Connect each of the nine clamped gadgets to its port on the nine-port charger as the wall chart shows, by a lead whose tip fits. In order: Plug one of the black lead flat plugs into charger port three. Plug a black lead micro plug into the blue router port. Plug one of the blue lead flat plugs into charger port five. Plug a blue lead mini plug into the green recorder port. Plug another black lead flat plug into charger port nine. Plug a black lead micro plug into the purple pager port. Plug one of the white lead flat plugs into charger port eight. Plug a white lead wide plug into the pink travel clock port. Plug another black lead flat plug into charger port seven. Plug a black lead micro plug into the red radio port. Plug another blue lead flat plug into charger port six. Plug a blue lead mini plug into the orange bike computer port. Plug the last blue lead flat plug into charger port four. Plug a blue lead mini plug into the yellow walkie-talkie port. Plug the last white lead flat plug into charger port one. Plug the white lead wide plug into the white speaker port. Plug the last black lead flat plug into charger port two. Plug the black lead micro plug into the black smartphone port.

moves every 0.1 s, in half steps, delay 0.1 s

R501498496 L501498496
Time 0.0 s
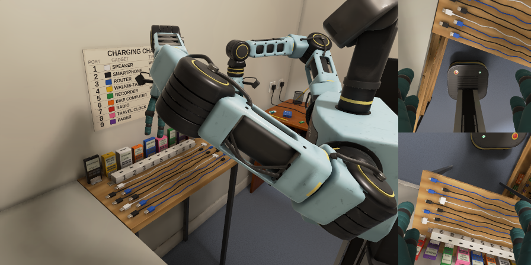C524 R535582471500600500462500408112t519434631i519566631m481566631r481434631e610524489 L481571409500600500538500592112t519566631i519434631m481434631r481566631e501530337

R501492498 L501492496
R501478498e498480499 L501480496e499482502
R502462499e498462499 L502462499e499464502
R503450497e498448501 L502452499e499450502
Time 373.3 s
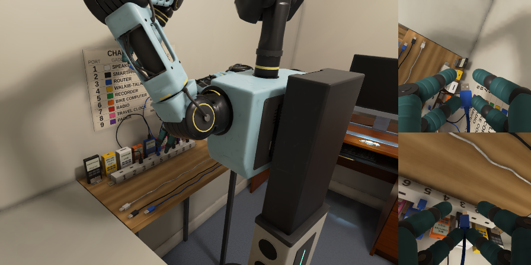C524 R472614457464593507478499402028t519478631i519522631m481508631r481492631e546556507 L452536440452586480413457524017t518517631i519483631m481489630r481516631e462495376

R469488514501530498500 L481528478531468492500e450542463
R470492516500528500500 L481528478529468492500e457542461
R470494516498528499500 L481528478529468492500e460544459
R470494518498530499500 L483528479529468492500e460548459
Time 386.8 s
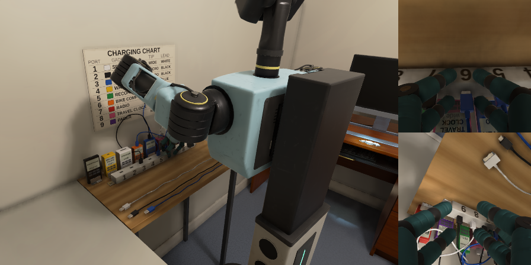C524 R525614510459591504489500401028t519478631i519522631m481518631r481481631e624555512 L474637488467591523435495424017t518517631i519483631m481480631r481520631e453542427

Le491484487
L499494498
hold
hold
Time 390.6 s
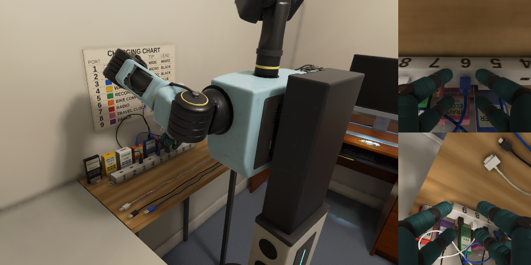C524 R527614511461592504487499401028t519478631i519522631m481518631r481481631e625555511 L474630488470591527433500425023t519518631i519480631m481481631r481520632e450537423

R532496505498512491500 L509442484476526505500t500499500i500503500m500501500r500499500
R529498506498512491500 L506452487471530506500
R529498506498512491500 L504456487467532505500t500501500
R529498506498512493500 L506460485467532505500
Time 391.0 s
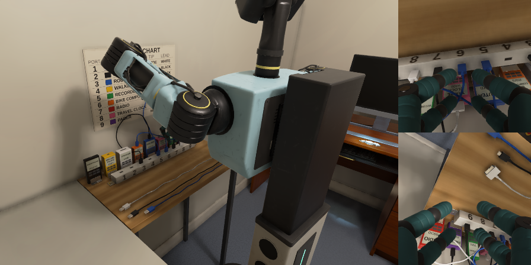C524 R533614512465593506480499402028t519478631i519522631m481518631r481481631e628555509 L476619485470593520424490436016t519516631i519483631m481483631r481516631e451531421

R530498504498512493500 L506462479467532507500
R529498506496512493500 L508468473469532508500
R529498506496512491500 L503476468469532508500
R529498506496512491500 L502486463469532506500
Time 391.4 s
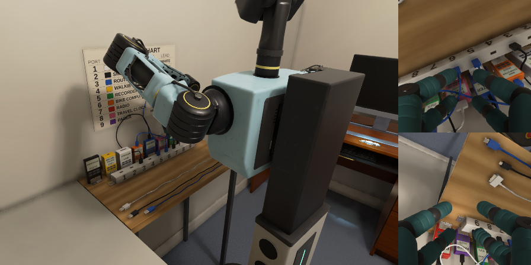C524 R538614513469595507473498404028t519478631i519522631m481518631r481481631e631554507 L477612482469595508414476455017t519517631i519484631m481483631r481517631e453528421

R529498506498512491500 L499494460467534505500
R529498506498512493500 L500500458467534507500e510496507
R529496506498512493500 L497502460467532507500e512496510
R529496506498512493500 L497504462467532507500
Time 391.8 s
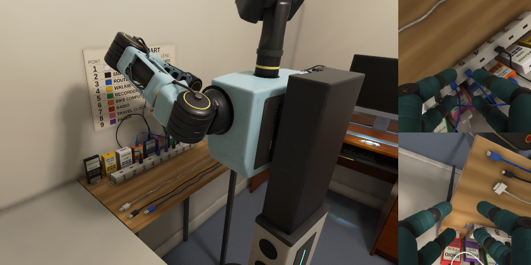C524 R543614515474596507466497406028t519478631i519522631m481518631r481481631e633554505 L477611475466594496408466479017t519517631i519484631m481483631r481517631e453528422

R529496506498512491500 L497506462467532505500
R530498504498512491500 L497508462469532506500
R530498504498512491500 L496508463469532506500
R530498504498510493500 L498508464469534508500
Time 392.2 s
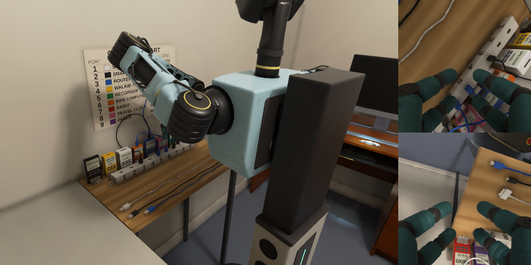C524 R549613516479598507459498409028t519478631i519522631m481518631r481481631e636554503 L476612469461591485408461505017t519517631i519484631m481483631r481517631e455528423

R532498505496510493500 L498510464469534508500
R532498505496512493500 L498512464469532508500
R532498505496512491500 L497512466467532507500
R532498505498512491500 L495512465467532507500
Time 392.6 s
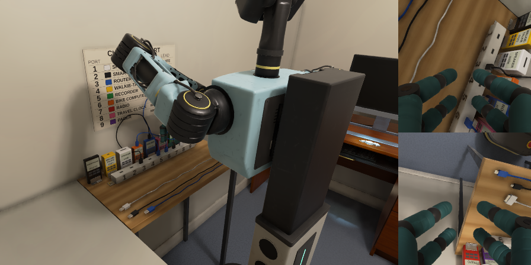C524 R554613518484598506453498412028t519478631i519522631m481518631r481481631e638554500 L476613463453585477413461530017t519517631i519484631m481483631r481517631e457529425

R532498503498512491500 L495512467469532506500e520508518
R532496503498512493500 L497514468469532506500
R532496503498512493500 L497512468469534506500
R530496504498510493500 L499512468469532506500
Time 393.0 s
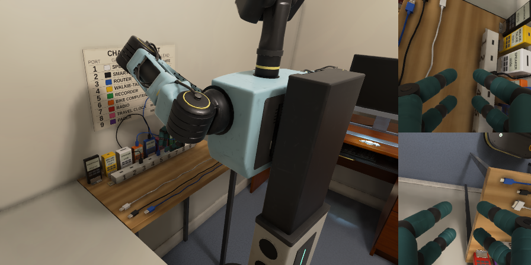C524 R560613519489599506446499416028t519478631i519522631m481518631r481481631e640554498 L475615457445578471423466554017t519517631i519484631m481483631r481517631e459530428

R520498502498508493500 L498510477480522505500
L499506487489510503500
hold
hold
